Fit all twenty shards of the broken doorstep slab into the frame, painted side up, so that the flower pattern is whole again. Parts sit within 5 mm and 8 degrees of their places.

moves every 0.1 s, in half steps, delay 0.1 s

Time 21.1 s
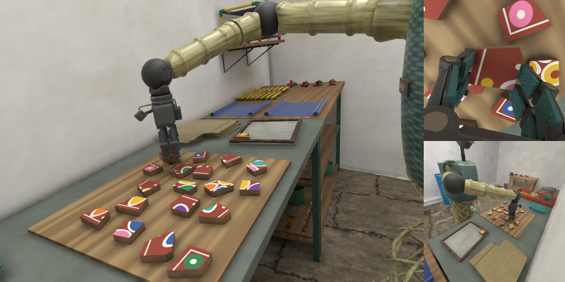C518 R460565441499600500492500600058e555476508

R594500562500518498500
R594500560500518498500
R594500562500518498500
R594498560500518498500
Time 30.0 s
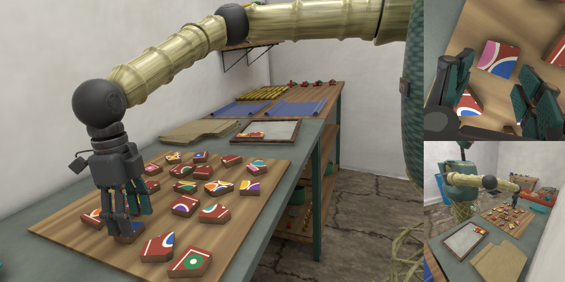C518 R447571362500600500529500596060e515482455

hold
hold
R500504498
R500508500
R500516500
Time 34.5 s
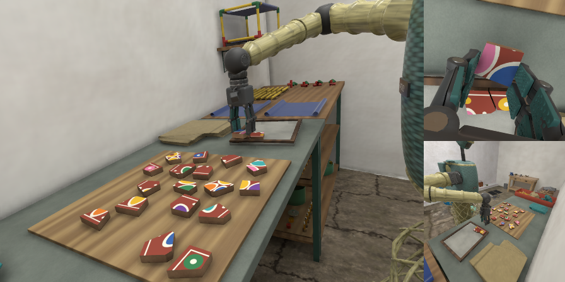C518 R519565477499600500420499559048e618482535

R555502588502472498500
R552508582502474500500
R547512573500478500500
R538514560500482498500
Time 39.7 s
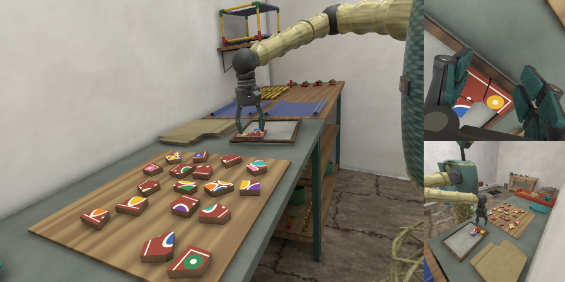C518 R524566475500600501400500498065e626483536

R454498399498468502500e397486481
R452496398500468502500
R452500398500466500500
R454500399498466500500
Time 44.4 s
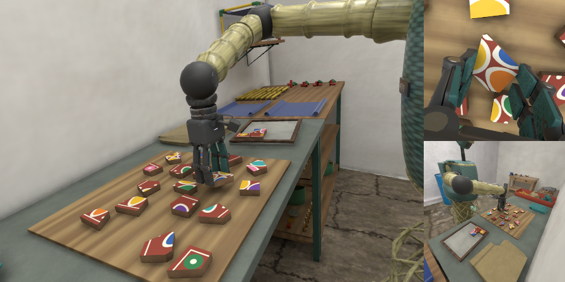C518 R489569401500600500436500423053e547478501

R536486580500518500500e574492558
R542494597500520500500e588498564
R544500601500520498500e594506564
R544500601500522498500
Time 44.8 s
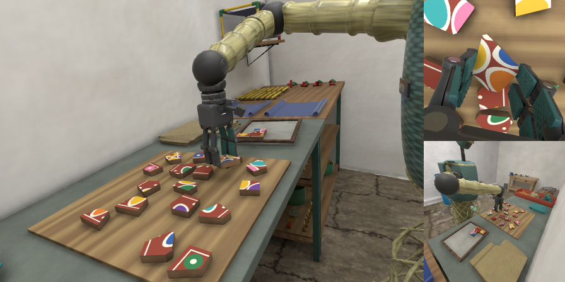C518 R498565421499600500425499433053e569477517

R544500601502522498500
R544498599502522500500
R544498599500522500500e608512546
R544500601500520498500e606516539
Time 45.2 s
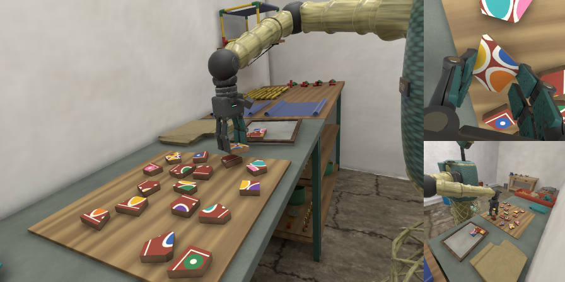C518 R507565444499600500415499447053e592478528

R543500603502520498500e605514533
R542498601502522500500
R542498599502522500500
R544500599502522500500
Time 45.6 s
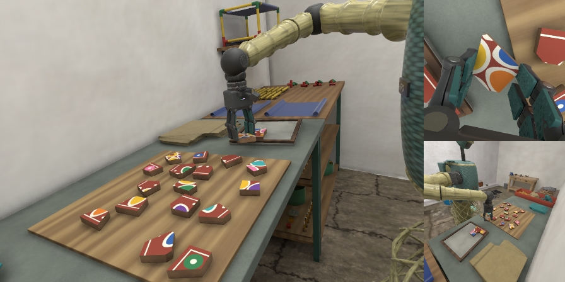C518 R517565467499600500408499462053e616481535

R544500601500522498500
R544498601500522498500e596524508
R542500599502522500500
R542504599502520500500
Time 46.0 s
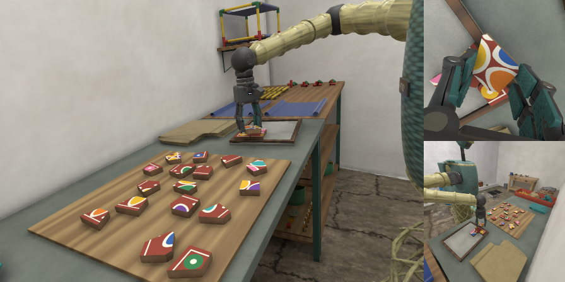C518 R527565489500600500403500478053e638486537

R539508593500518500500
R535510584502518500500
R529512567502516500500
R523512553502512498500
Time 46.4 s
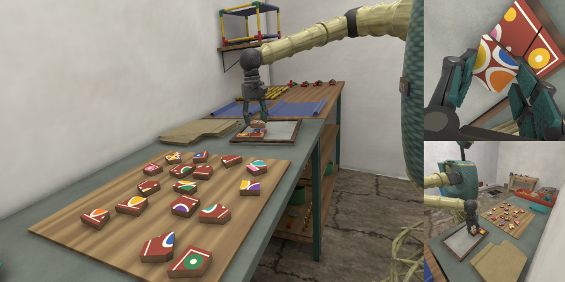C518 R535567507499600500400499490053e650489536

R515510534502508498500
R508506519500504500500
R503500506
R500498500
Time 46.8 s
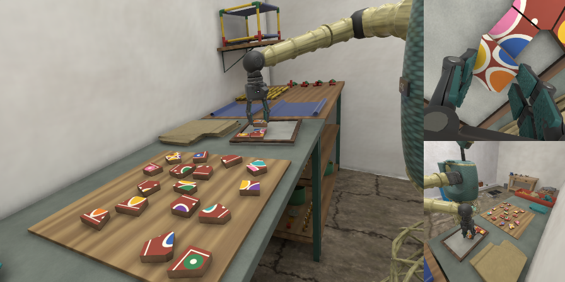C518 R539570516500600500400500497053e656491535

hold
hold
hold
hold
hold
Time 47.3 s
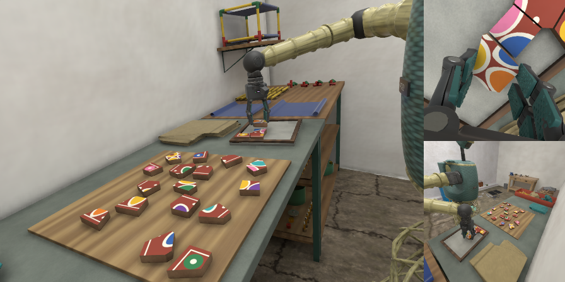C518 R539569516500600500400500497053e656491535

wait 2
R500500498
R500504498
R500508498
R498510500
R498510500
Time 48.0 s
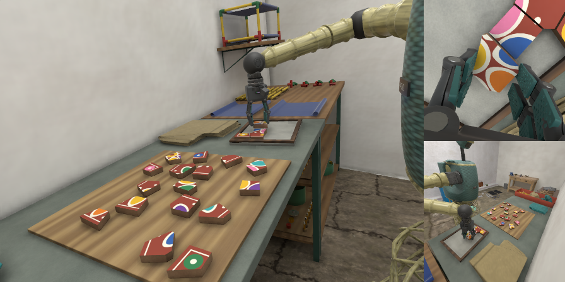C518 R539571516500600500400500497053e655491535

R500508498
R500508498
R500508498
R500510500
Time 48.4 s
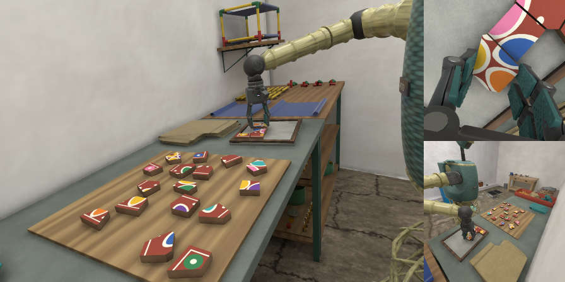C518 R539574516500600500400500497053e655491536

R500508500
R500504498
R500502498
hold
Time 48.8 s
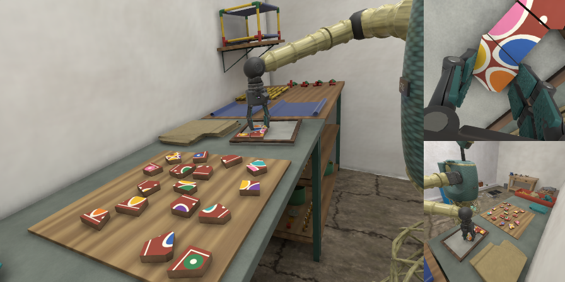C518 R539575516500600500400500497053e654491536

hold
R500498500500500500510
R500498498500500500506
R500498498
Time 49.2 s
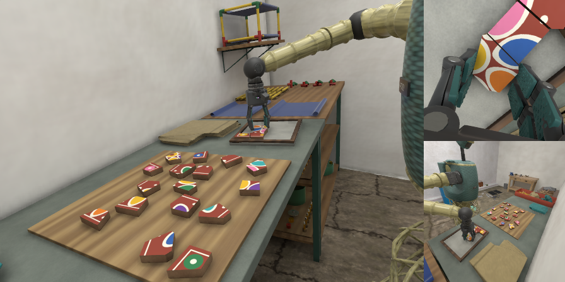C518 R539575516500600500400500497058e654491536

hold
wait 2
R500492498
R498482496
R492470485500496500500
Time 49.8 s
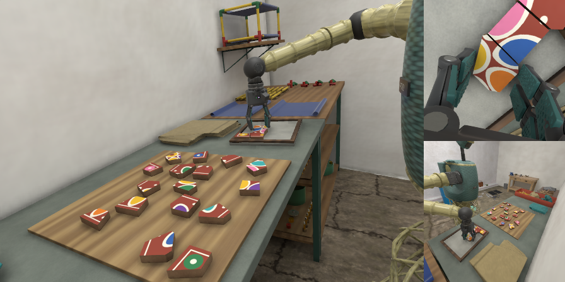C518 R539574516500600500400500497059e655491536

R481462472500490500510
R469468452500484500500e461492504
R461478436500478500500
R454490423500474500500
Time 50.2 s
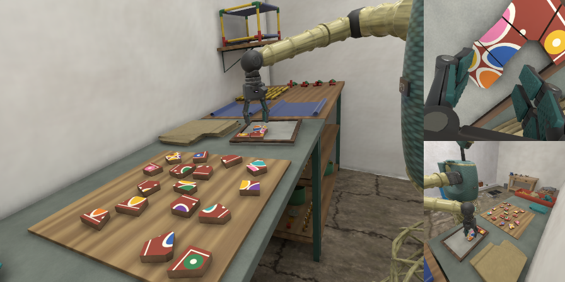C518 R535568510499600500401499490069e650489536

R448494416500472500500
R447498412500472500500
R447500412500472500500
R447500412500470500500e404484492
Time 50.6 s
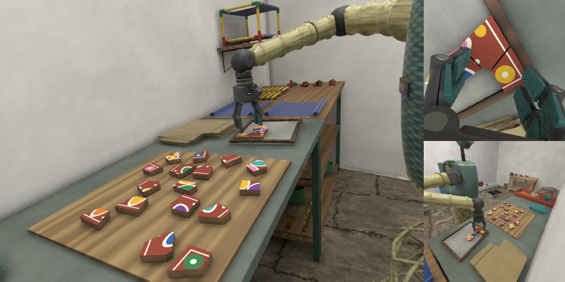C518 R522567490500600501406500467069e628483536

R447500412498470500500e409492490
R447500412498470500500
R447498414500472500500
R447498414500472500500
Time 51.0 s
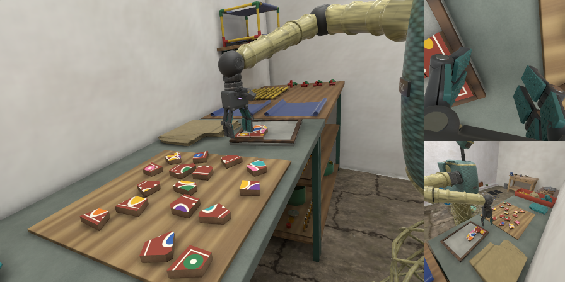C518 R510567471500600500416500446069e606480533

R447500414498470502500
R447500414498470502500e411498470
R449500414500472500500e409500466
R447502412500472500500
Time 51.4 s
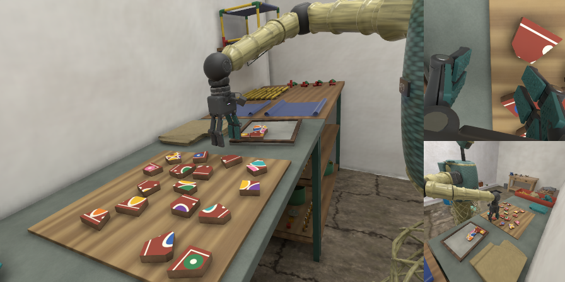C518 R499567452500600500430500429069e584479526

R447504414500470502500
R452508419500472502500
R455512427500476500500
R462514440498480500500e439516463
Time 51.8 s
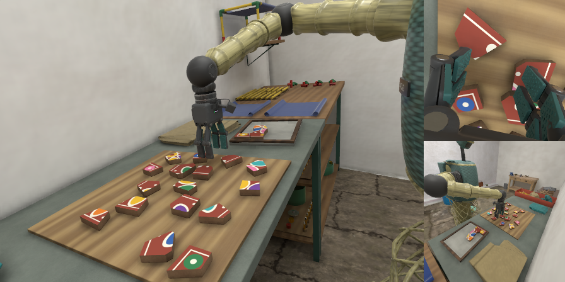C518 R489568435500600501445500416069e569478518

R471514455498484502500
R483510470500490502500
R490504483500494502500
R495502491
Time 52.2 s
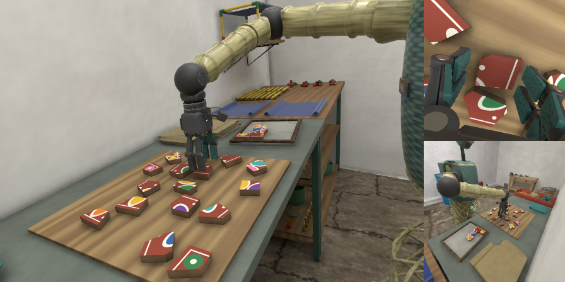C518 R482571424500600500456500410069e558480510

hold
hold
hold
R500500498
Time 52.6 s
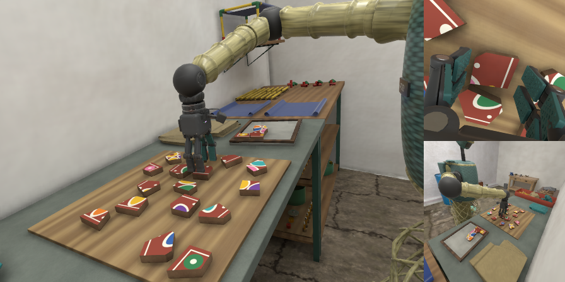C518 R481571424499600500457500410069e558480510

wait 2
R502500500
hold
R500500500
hold
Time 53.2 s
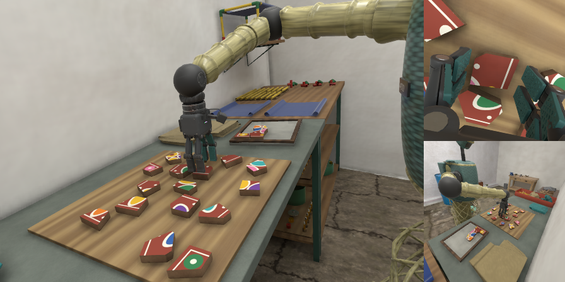C518 R481571424499600500457500410069e558480510

hold
R500504500
R500510500
R500516500
R500520500
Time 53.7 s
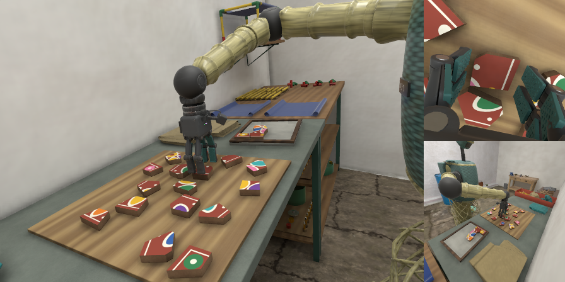C518 R481573424499600500457500410069e557481510

R500518500
R500512498
hold
R500500500
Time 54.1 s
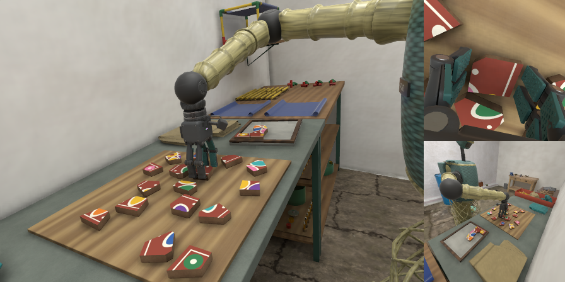C518 R481576424500600500457500410069e557483510

R500500500500500500477
hold
hold
hold
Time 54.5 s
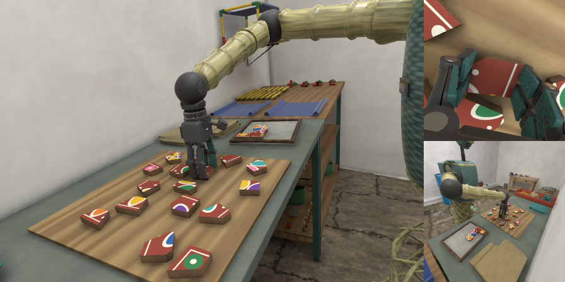C518 R481576424500600500457500410058e557483510

hold
hold
R500490500
R502478500
R507460507
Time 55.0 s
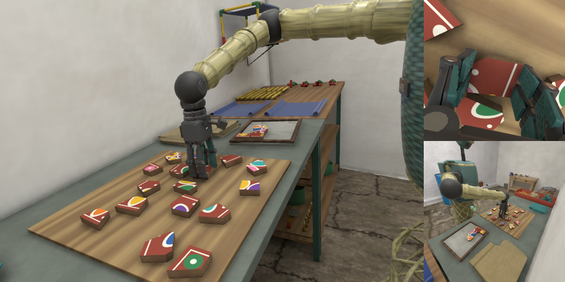C518 R481575424500600500457500410058e557482510

R516450516
R533456532
R550472545e564492541
R562488559500498500500
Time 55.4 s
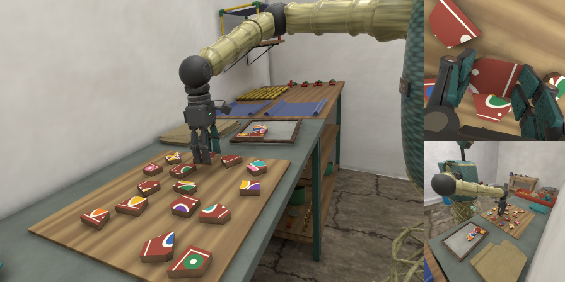C518 R488565431499600500457499410058e567477516

R571496570
R577498572
R579498573e602512545
R577500572500498498500
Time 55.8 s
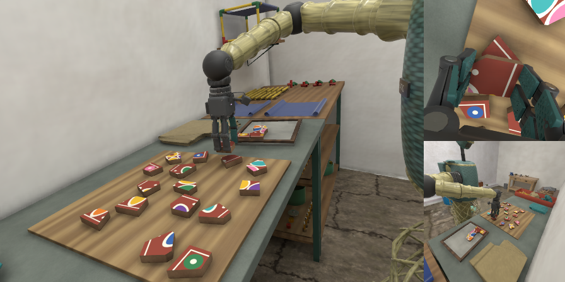C518 R503565444499600500458499409058e583477525

R577502574
R577500574
R577498572
R577500572502498498500e615522518
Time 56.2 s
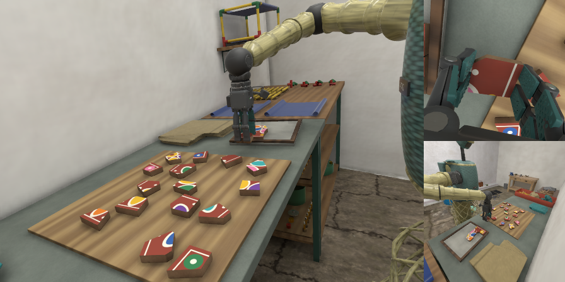C518 R522565463499600499458499409058e615481535

R575502572e619528515
R571508568
R566512561
R553514550
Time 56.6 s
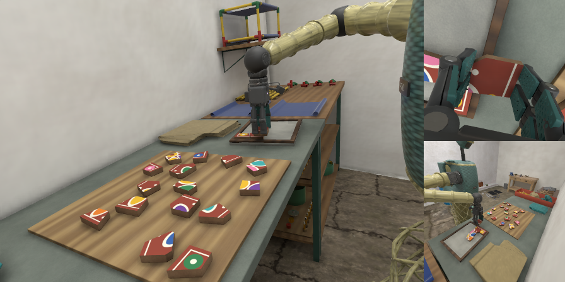C518 R536567476499600500459499409058e635486537

R540512538
R526508525
R515506514
R507502507
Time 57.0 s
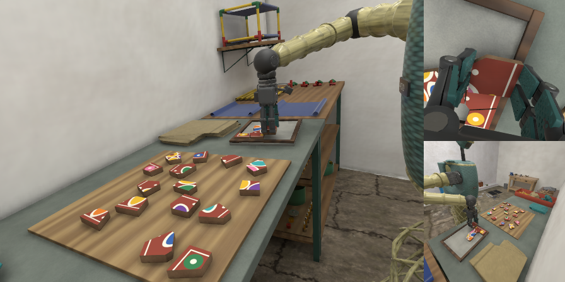C518 R544569484499600500459500409058e650489536

hold
hold
R498498498500498500500
hold
hold
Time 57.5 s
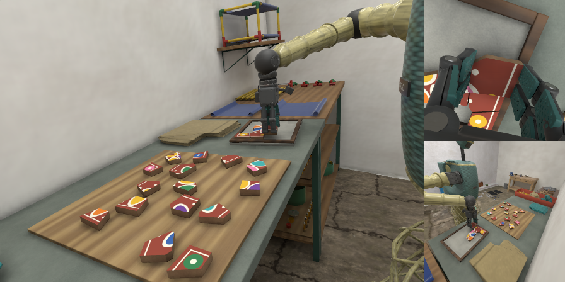C518 R545570485500600500460500408058e651490536

hold
R500502500
R500506500
R500508500
R500508498
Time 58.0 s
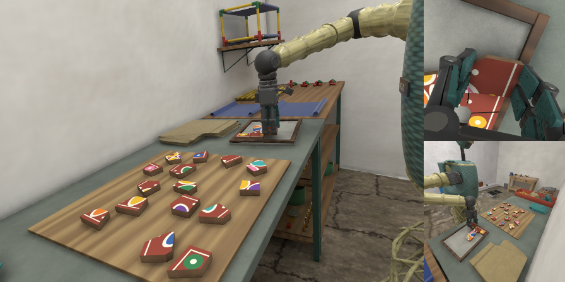C518 R545571485500600500460500408058e651490536

R500508498
R500510498
R500510498
R500510500
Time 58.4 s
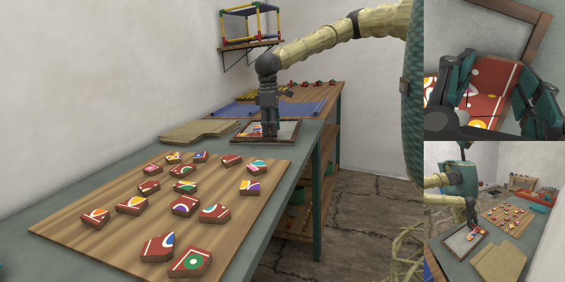C518 R545573485500600500460500408058e651490536

R500510500
R500508498
R500506498
R500504498
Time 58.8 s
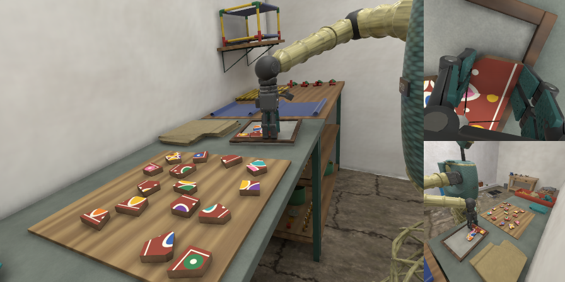C518 R545575485500600500460500408058e650491536

hold
hold
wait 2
R500498500500500500510
R500498500500500500505
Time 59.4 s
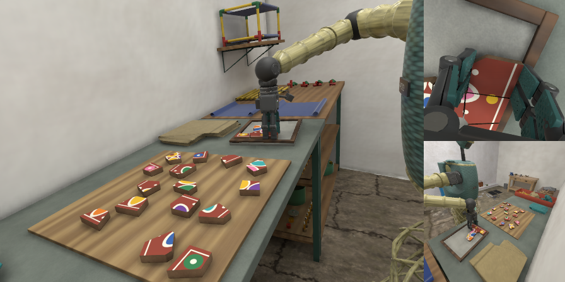C518 R545576485500600500460500408058e650491536

hold
hold
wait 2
R498494498
R496484496
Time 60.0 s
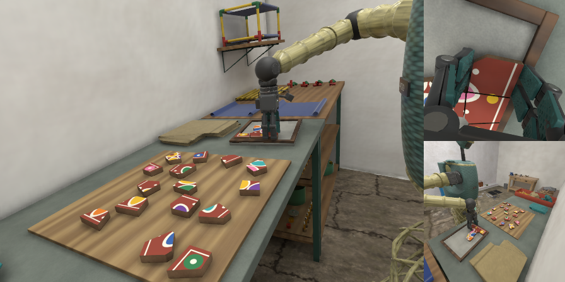C518 R545576485500600500460500408063e650491536

R487472489500506500500
R476466477500512500521
R458470463500520500500
R441478452500526500500e409480501
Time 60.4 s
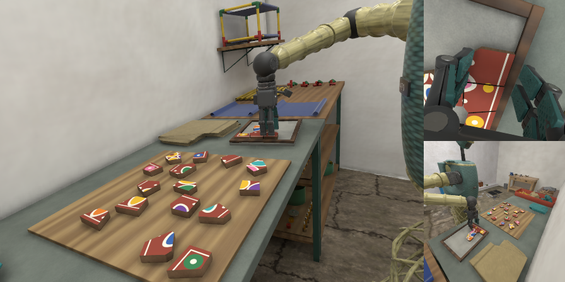C518 R541570481499600500454500411066e643487537

R430490440500532500500e394482499
R425498434500536500500e382480494
R423500432500538500500e379480487
R421500431500538500500e381480481
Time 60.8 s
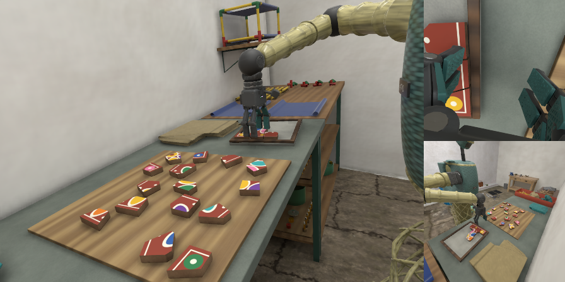C518 R525568468500600501433500426084e617483535

R421498431500538502500e390486478
R423498434500536502500
R423502434500536502500
R421500431500538502500
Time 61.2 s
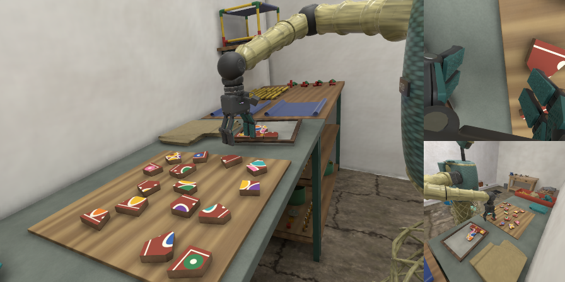C518 R510568455500600501416501445084e598480531

R423498432500538502500
R423498434500536502500e404500454
R423500434500536502500e408508452
R423502434498538502500e413504449
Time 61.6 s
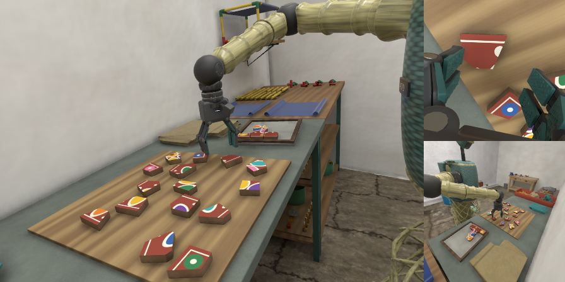C518 R492567440500600501404500471084e575478521

R423500434500538502500e414498443
R425500434500536502500e418502441
R423500434500536502500
R420500435500538502500
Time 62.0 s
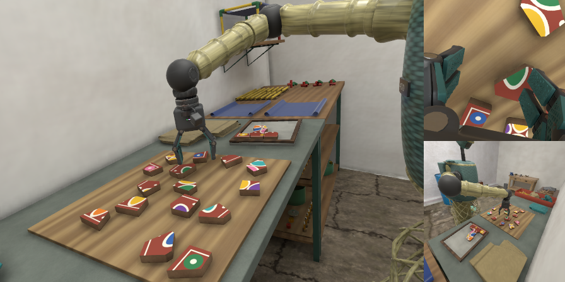C518 R475568425500600501400500500084e555479508

R421498433500538502500
R423498434500538502500
R423500434500536502500
R423500434500536502500e439512427
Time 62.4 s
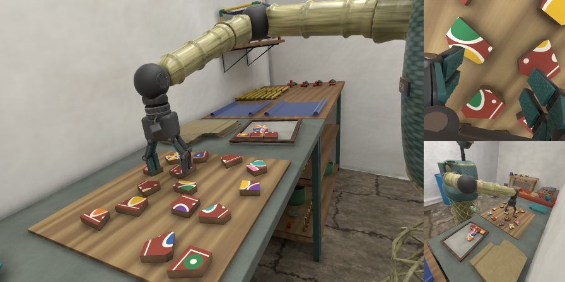C518 R456568409500600500405500532084e535479489

R420500435500538502500e442512423
R422500436500538502500e444510420
R423500434500538502500e446510416
R422504436502536502500e449516412
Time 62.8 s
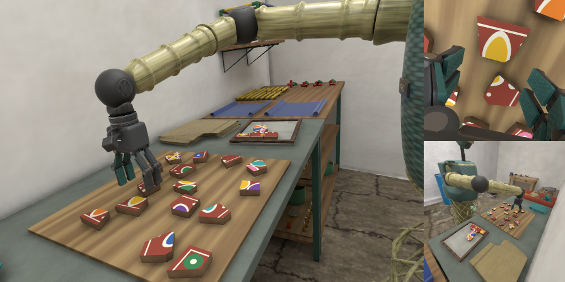C518 R440568396501600500417501555084e525481475

R426510440502534502500
R433514445500530502500
R446514456500526504500
R459514468500520504500
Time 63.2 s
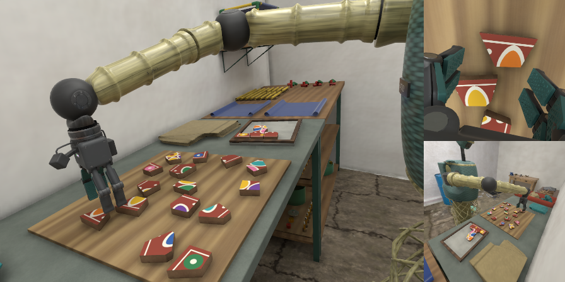C518 R424570381501600500434501575084e515486455

R472510481500512502500
R483506490502508502500
R492502497
hold
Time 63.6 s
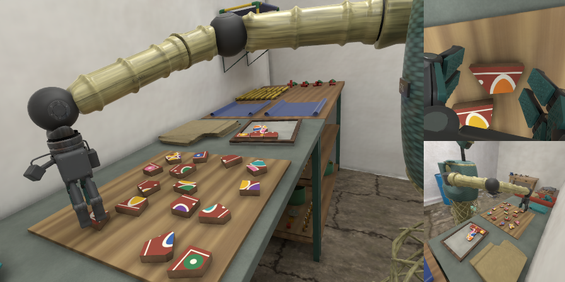C518 R417572376500600501443499582084e511488446

hold
R500500500
hold
R500504500
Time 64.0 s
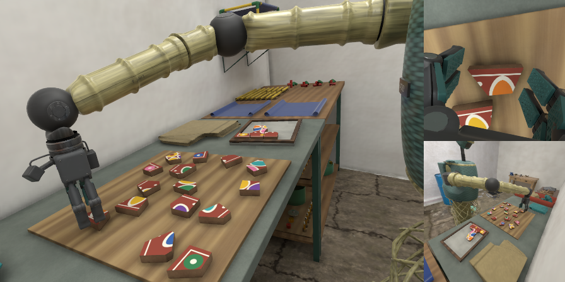C518 R417572376499600501443499582084e511488446

R500508500
R500516500
R500520500
R500516500
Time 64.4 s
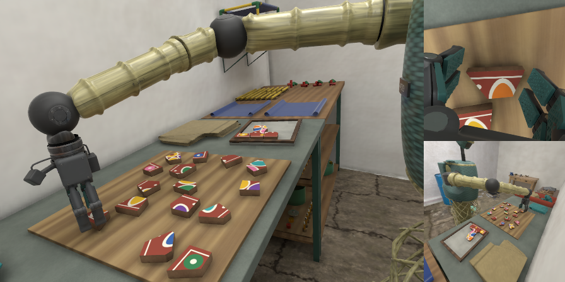C518 R417575376499600501443499582084e511489446

R500510500
R502506500
hold
hold
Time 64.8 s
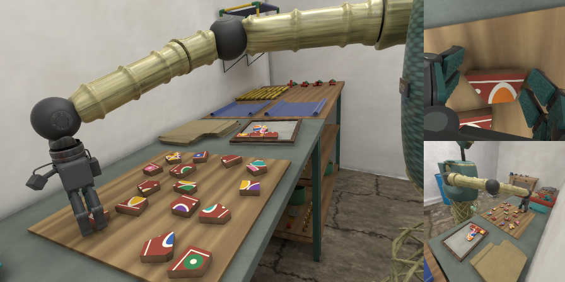C518 R417577376499600501443499582084e511491446

R500500500500500500477
hold
hold
hold
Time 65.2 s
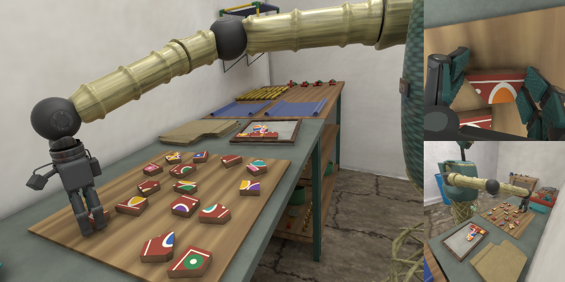C518 R417577376499600501443499582072e511491446

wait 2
R500490500
R502478500
R507460509500502500500
R514450520500506500500
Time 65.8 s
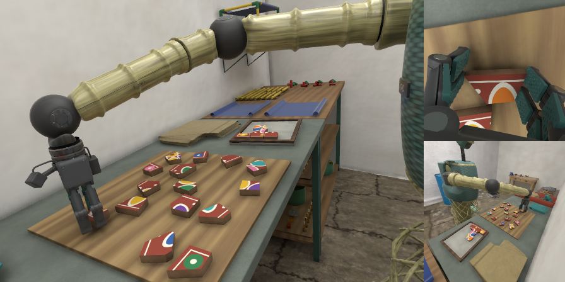C518 R418574376499600501443499582072e511488448

R526456539500510500500
R542472557500516500500
R555486574500520498500
R563494585500522498500
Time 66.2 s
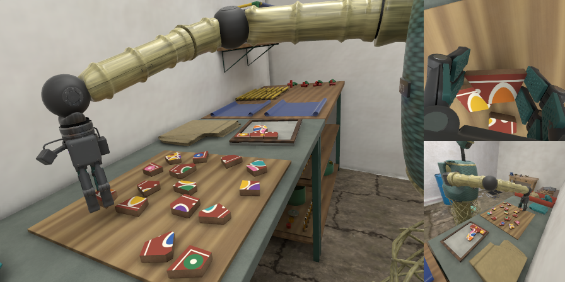C518 R425566386499600501452498588072e518481462

R565500589500524498500
R567500591500524498500
R569500592498524498500
R567498589498524500500e565490587
